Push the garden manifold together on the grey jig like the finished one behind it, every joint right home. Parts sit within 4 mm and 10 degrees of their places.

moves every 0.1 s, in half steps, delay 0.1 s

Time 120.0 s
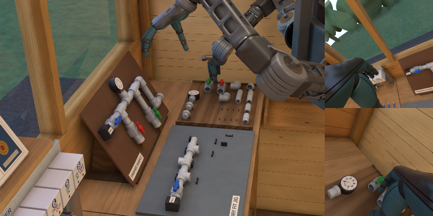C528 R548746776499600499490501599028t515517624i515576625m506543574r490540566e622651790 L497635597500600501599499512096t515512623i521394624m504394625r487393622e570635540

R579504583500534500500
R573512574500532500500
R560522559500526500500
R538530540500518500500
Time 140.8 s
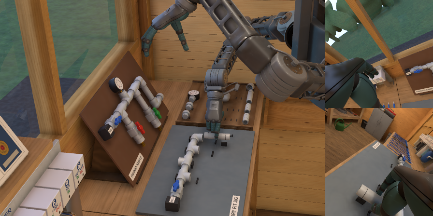C528 R541756672500600500479500402009t515530624i516564625m507545563r490542556e579689777 L497635597500600500599499512096t515512623i521394624m504394625r487393622e570635540

R499512518
R497516520
R499518520500502500500
R499520518
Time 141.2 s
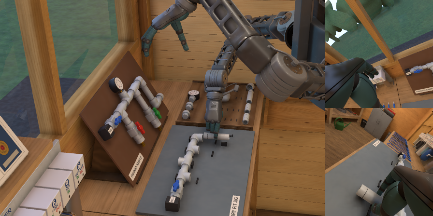C528 R541759676500600500478500402009t515530624i516564625m507545563r490542556e581688779 L497635597500600501599499512096t515512623i521394624m504394625r487393622e570635540

R499518512
R498516506
R500514502
R500510500
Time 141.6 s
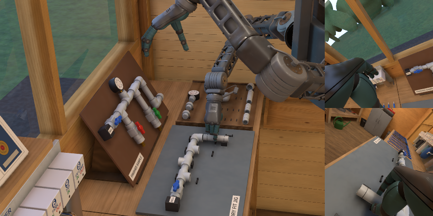C528 R540763678500600499477500403009t515530624i516564625m507545563r490542556e582688779 L497635597500600501599499512096t515512623i521394624m504394625r487393622e570635540

R500506500
hold
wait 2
R496500500
R492498502500502500500
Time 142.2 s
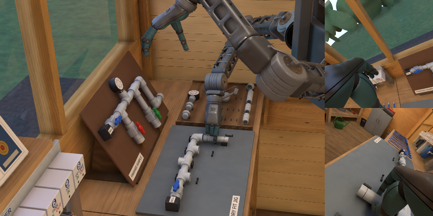C528 R540764678500600499477500403010t515530624i516564625m507545563r490542556e582688779 L497635597500600501599499512096t515512623i521394624m504394625r487393622e570635540

R488498503
R488500503
R488500503
R488498503
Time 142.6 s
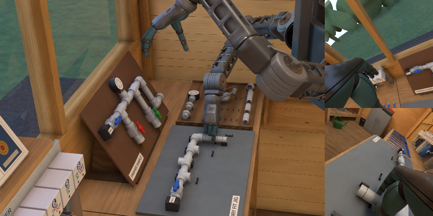C528 R538764679501600499477500403009t515530624i516564625m507545563r490542556e582689779 L497635597500600500599499512096t515512623i521394624m504394625r487393622e570635540

R488498503
R490500503
R492500502
R494500502
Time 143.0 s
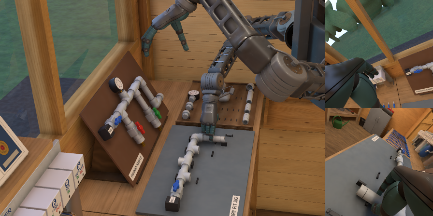C528 R536764679500600499477500403009t515530624i516564625m507545563r490542556e581689779 L497635597500600500599499512096t515512623i521394624m504394625r487393622e570635540

hold
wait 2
Rt501507498i501493498
Rt499500500i500499500
Rt500498500i500502500
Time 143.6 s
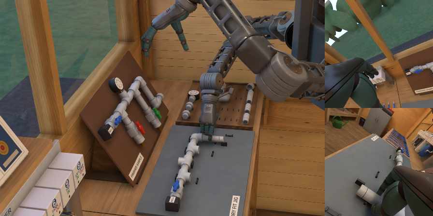C528 R536764680500600499477499403011t515529624i515565625m507545563r490542556e581689779 L497635597500600500599499512096t515512623i521394624m504394625r487393622e570635540

Rt500496500i500504500
Rt500489500i500511500m500499503r500499502
Rm500499506r500499505
Rm500500506r500498506
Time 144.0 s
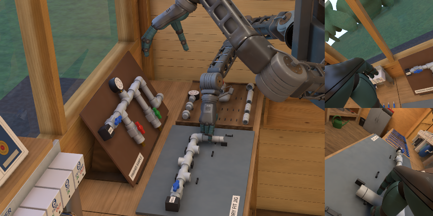C528 R536764680500600499477500403022t515522624i515572625m507544565r490542558e581689779 L497635597500600500599499512096t515512623i521394624m504394625r487393622e570635540

Rm500500506r500499506
Rm499500505r500500504
Rr500500503
Rm500500502
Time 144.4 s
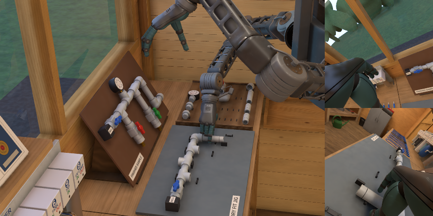C528 R536764680500600499477500403028t515517624i515576625m506544573r490540565e581689779 L497635597500600501599499512096t515512623i521394624m504394625r487393622e570635540

R500498500
R500490500
R500476500
R500458502
R500438506
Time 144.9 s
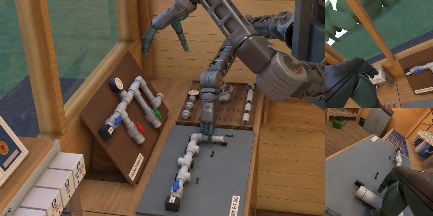C528 R536761680500600499477500403028t515517624i515576625m506544574r490540566e581688779 L497635597500600500599499512096t515512623i521394624m504394625r487393622e570635540

R508432528500494500500
R516436561500488500500
R525456591500482498500
R528476602500474498500
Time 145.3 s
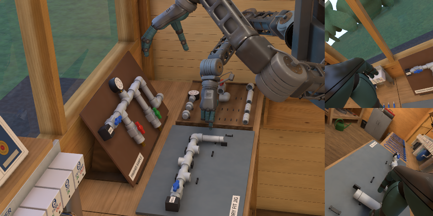C528 R537749686500600500481500402028t515517624i515576625m506544574r490540566e587679784 L497635597500600501599500512096t515512623i521394624m504394625r487393622e570635540

R528492606500468500500
R529498610500462500500
R529500612500458500500
R529500610500454498500
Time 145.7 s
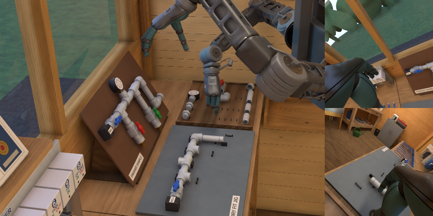C528 R543745708500600499502499400028t515517624i515576625m506544574r490540566e600667790 L497635597500600501599499512096t515512623i521394624m504394625r487393622e570635540

R531502608500448498500
R531502608500442500500
R531502610502438500500
R529500610502436500500
